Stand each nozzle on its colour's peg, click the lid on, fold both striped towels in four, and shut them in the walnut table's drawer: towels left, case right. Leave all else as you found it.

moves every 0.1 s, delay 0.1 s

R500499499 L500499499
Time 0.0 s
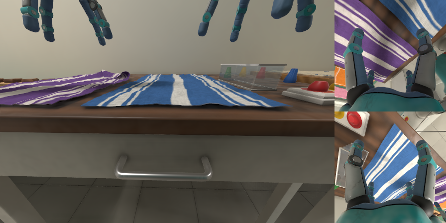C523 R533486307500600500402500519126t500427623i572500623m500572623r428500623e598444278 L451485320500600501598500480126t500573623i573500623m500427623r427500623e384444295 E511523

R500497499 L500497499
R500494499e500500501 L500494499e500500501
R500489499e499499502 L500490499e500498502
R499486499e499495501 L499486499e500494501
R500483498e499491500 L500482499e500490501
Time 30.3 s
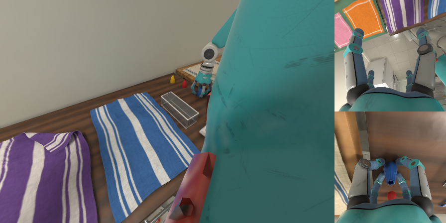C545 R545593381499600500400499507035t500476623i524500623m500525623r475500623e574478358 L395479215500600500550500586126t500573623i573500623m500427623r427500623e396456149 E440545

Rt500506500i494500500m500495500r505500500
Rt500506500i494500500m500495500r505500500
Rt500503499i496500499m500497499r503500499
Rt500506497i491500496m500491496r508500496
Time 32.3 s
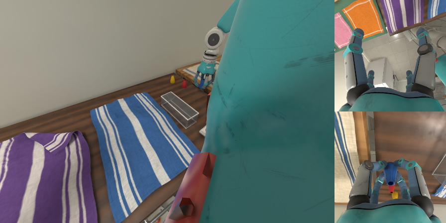C545 R545578380499600500400499507025t500482623i519500623m500520623r480500623e577465357 L395479215500600500550500586126t500573623i573500623m500427623r427500623e396456149 E440545

R521489461
R524495454500500499500
R525498450
R525499450
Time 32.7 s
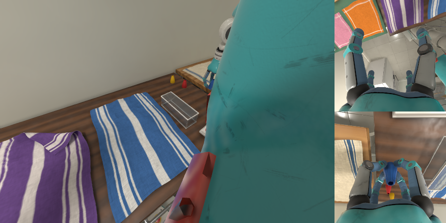C545 R553573364500600500400500507025t500482623i519500623m500520623r480500623e581454353 L395479215500600500550500586126t500573623i573500623m500427623r427500623e396456149 E440545

R524501453
R522503457
R516506467
R510508478
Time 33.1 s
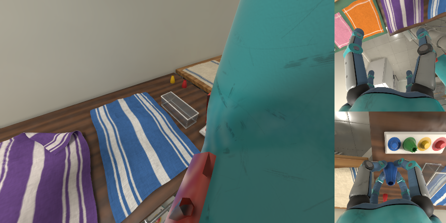C545 R564574344501600500400501507025t500482623i519500623m500520623r480500623e583451352 L395479215500600500550500586126t500573623i573500623m500427623r427500623e396456149 E440545

R505508489
R503505496
R501502500
hold
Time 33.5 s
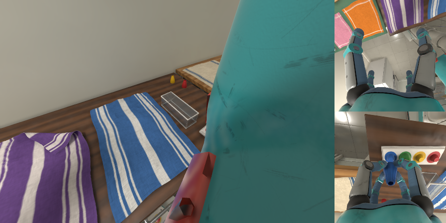C545 R566577338500600500400500507025t500482623i519500623m500520623r480500623e584455352 L395479215500600500550500586126t500573623i573500623m500427623r427500623e396456149 E440545

hold
hold
hold
R500501500
R500505499
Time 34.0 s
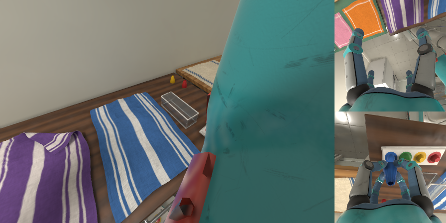C545 R566577338500600500400501507025t500482623i519500623m500520623r480500623e584456352 L395479215500600500550500586126t500573623i573500623m500427623r427500623e396456149 E440545

R500511499
R501516499501499501500
R501517499
R500516499e499517503
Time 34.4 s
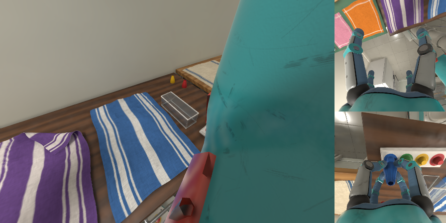C545 R566582338500600500400500506025t500482623i519500623m500520623r480500623e585461352 L395479215500600500550500586126t500573623i573500623m500427623r427500623e396456149 E440545

R500513499
R500509500t500505498i492500497m500492497r507500498
R501505499t500502499i497500499m500497499r502500499
Rt500499500i501500500m500501500r499500500
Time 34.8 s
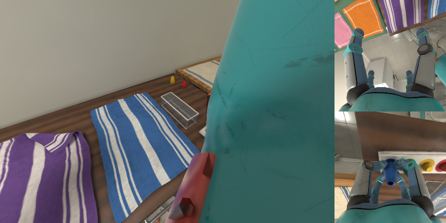C545 R566589337500600500400500506025t500481623i519500623m500520623r480500623e585467353 L395479215500600500550500586126t500573623i573500623m500427623r427500623e396456149 E440545

Rt500498500i502500500m500502500r498500500
Rt500497500i503500500m500503500r497500500
Rt500496500i504500500m500504500r496500500
Rt500494500i506500500m500505500r495500500
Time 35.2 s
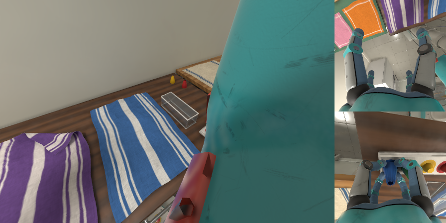C545 R566589337500600501400500506030t500479623i521500623m500523623r478500623e585468353 L395479215500600500550500586126t500573623i573500623m500427623r427500623e396456149 E440545

hold
Rm500502500r498500500
hold
hold
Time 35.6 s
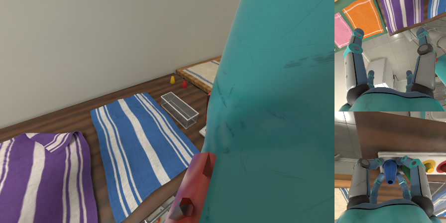C545 R566589337500600501400500506040t500473623i527500623m500527623r473500623e585468353 L395479215500600500550500586126t500573623i573500623m500427623r427500623e396456149 E440545

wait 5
R500496500
R500492500
R500483501
R499474502499500500500
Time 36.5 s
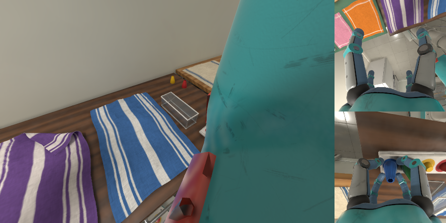C545 R566588337500600501400500506040t500473623i527500623m500527623r473500623e585467353 L395479215500600500550500586126t500573623i573500623m500427623r427500623e396456149 E440545

R496470507
R492471514t500496500i504500500m500503500r496500500
R484479526
R478488536m500503500
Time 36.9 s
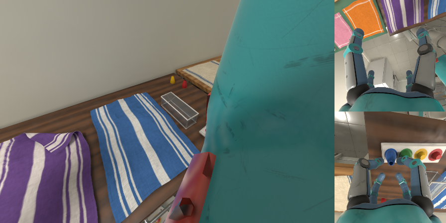C545 R564576341500600500400500506042t500472623i528500623m500528623r472500623e583454352 L395479215500600500550500586126t500573623i573500623m500427623r427500623e396456149 E440545

R473495543500500500500
R471498546
R470499546
R470499546
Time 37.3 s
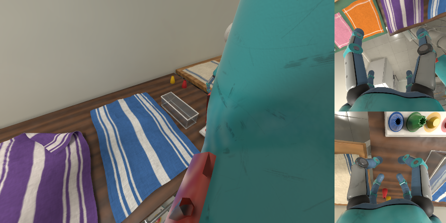C545 R553573358500600500400500506047t500469623i531500623m500530623r469500623e581454353 L395479215500600500550500586126t500573623i573500623m500427623r427500623e396456149 E440545

R470499546
R470499546
R471499546
R471500546500500500500
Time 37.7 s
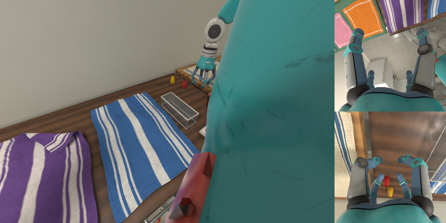C545 R540573378500600500400500506048t500469623i531500623m500531623r469500623e576462357 L395479215500600500550500586126t500573623i573500623m500427623r427500623e396456149 E440545

R473501543
R475504539
R482507530
R488508519
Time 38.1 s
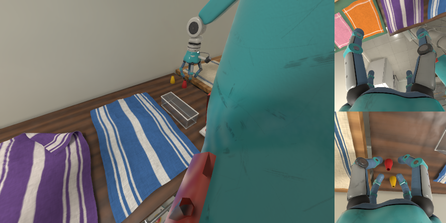C545 R528574397500600499400500506048t500469623i531500623m500531623r469500623e567473361 L395479215500600500550500586126t500573623i573500623m500427623r427500623e396456149 E440545

R495507510
R499504503
R501502500500500500500
hold
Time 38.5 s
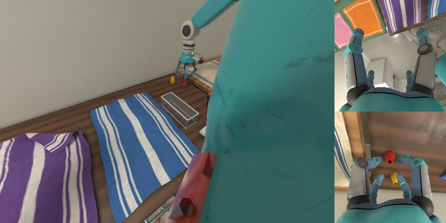C545 R524578402500600500400500506048t500469623i531500623m500531623r469500623e563479361 L395479215500600500550500586126t500573623i573500623m500427623r427500623e396456149 E440545

R501499500
hold
Rt500503500i497500500m500497500r504500500
R501501499t500504499i494500498m500494498r505500499
R501506499t500503500i497500500m500497500r503500500
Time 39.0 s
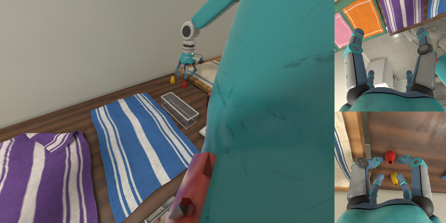C545 R524578403500600500400500506045t500471623i530500623m500529623r471500623e563480361 L395479215500600500550500586126t500573623i573500623m500427623r427500623e396456149 E440545

R502513499t500503499i495500499m500495499r504500499
R502520499t500499500i501500500m500501500r499500500
R502524499t500499500i501500500m500501500r499500500
R501524499t500503501i497500501m500497501r503500501
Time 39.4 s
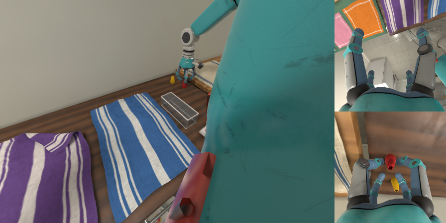C545 R525585402500600499400500506039t500473623i526500623m500526623r473500623e561484361 L395479215500600500550500586126t500573623i573500623m500427623r427500623e396456149 E440545

R501520500
R501514500t500505500i495500500m500495500r504500500
R500507500t500506500i494500500m500494500r506500500
R500502499t500506500i494500500m500494500r506500500
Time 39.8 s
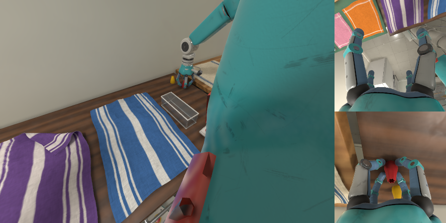C545 R525593402500600499400500506032t500477623i523500623m500523623r476500623e558492360 L395479215500600500550500586126t500573623i573500623m500427623r427500623e396456149 E440545

Rt500505500i495500500m500495500r505500500
Rt500500499i499500499m500499499r506500499
Rt500504498i494500497m500494497r505500498
Rt500508496i489500495m500488495r509500496
Rt500508497m500489496
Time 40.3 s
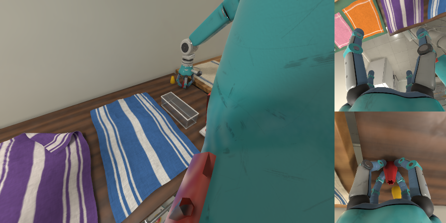C545 R525594402500600500400500506027t500480623i520500623m500520623r481500624e558492359 L395479215500600500550500586126t500573623i573500623m500427623r427500623e396456149 E440545

Rt500506498i491500497m500491497r507500497
hold
hold
R500496500
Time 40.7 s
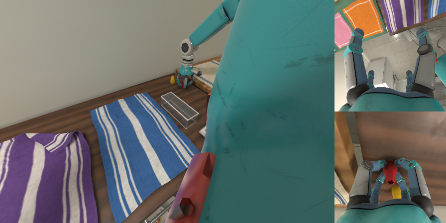C545 R525594402500600500400500506026t500480623i520500623m500520624r481500623e558492359 L395479215500600500550500586126t500573623i573500623m500427623r427500623e396456149 E440545

R500492500
R500484500
R500475500e507478504
R501467498e511472504
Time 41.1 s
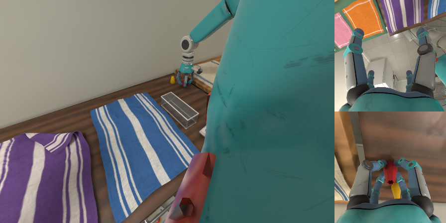C545 R525589402500600500400500506026t500480623i520500624m500520624r481500623e559490360 L395479215500600500550500586126t500573623i573500623m500427623r427500623e396456149 E440545

R502464494e514468502
R503468485
R505475476
R508485464
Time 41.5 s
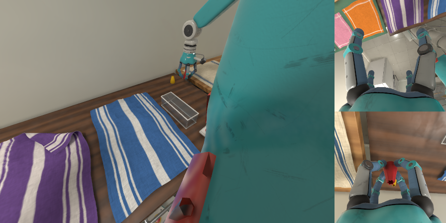C545 R526576398500600500400500506026t500480623i520500624m500520624r481500623e565476361 L395479215500600500550500586126t500573623i573500623m500427623r427500623e396456149 E440545

R509492455
R509497449
R510499447
R510499447
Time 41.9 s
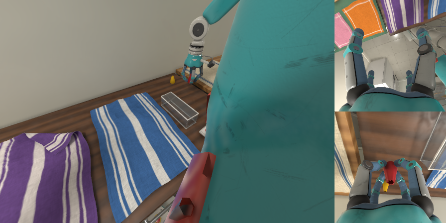C545 R529573378500600500400500506026t500480623i520500624m500520624r481500623e572466359 L395479215500600500550500586126t500573623i573500623m500427623r427500623e396456149 E440545

R510499447
R510499447
R510498448
R510498448
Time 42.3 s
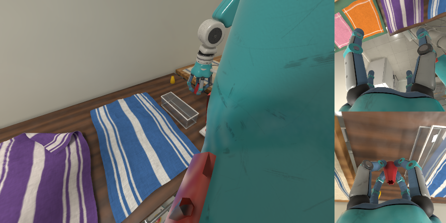C545 R534573356500600500400500506026t500480623i520500624m500520624r481500623e576462357 L395479215500600500550500586126t500573623i573500623m500427623r427500623e396456149 E440545

R510499448m501491497
R510499447m501491497
R509500448m501491497
R509502452m501491497
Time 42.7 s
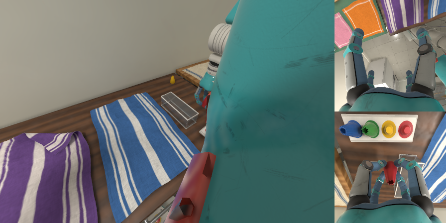C545 R538573333500600499400500506026t500480623i520500624m500520624r481500623e578464356 L395479215500600500550500586126t500573623i573500623m500427623r427500623e396456149 E440545

R508504458m501491496
R506506469m501491496
R504508480m501491496
R502507490m502492497
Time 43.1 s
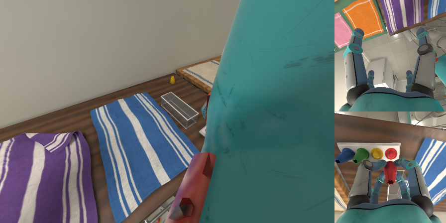C545 R541576317500600499400500506026t500480623i520500624m500520624r481500623e580474355 L395479215500600500550500586126t500573623i573500623m500427623r427500623e396456149 E440545

R501505497m502492497
Rm502492496
Rm502491496
Rm502491496
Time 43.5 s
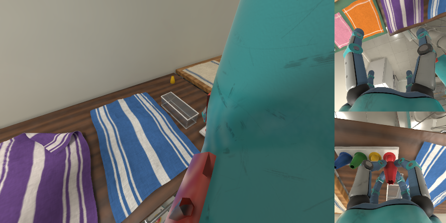C545 R541578315500600499400500506026t500480623i520500624m500520623r481500623e580478355 L395479215500600500550500586126t500573623i573500623m500427623r427500623e396456149 E440545

Rm502492497
Rm502492497
Rm502492497r506500497
R500500500m502492497
R501503500m502492497e496503501
R501508500500501500500i491500496m502492497
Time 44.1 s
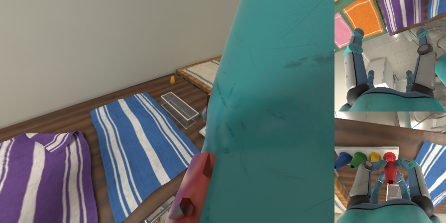C545 R541578316500600499400500506026t500480623i520500624m500520623r481500623e580478355 L395479215500600500550500586126t500573623i573500623m500427623r427500623e396456149 E440545

R502513501m502492497
R502517501m502491497
R502517500t500507497i491500496m502491496r507500497
R501514499i490500496m502491496
